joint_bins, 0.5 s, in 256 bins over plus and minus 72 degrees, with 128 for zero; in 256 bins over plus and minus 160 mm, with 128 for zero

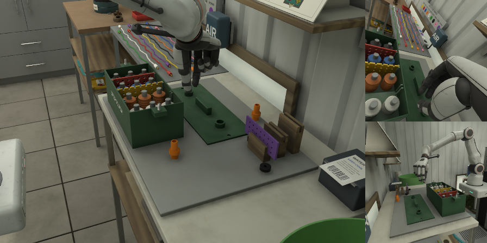R joints 6 16 99 33 61 -104, 659 94 176, 7 9 -99, 57 81 11, 13, tips 21 50 176, 34 84 178, 9 84 177, -14 57 94, -30 55 84. Torso joints 458. Base. Camera 321 -763 612, 30 80 -52, 94 -35 0

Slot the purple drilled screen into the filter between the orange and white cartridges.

133 130 128 131 101 161 24 128 128 128 128 128 128 128 128 128 128 128 128 128 128 128 128 128 128 128
